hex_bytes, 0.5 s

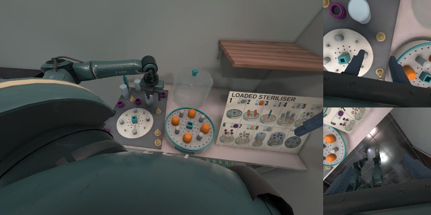R 394 239 97, 0 100 0, 80 0 -59, 110. L -43 422 445, 3 99 15, 98 0 -22, 54. Base. Head 36 49. Camera 596, 0 75 66, 100 0 0

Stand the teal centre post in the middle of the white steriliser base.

800800800800800800000B9233383181C91B78A81E800800800800800
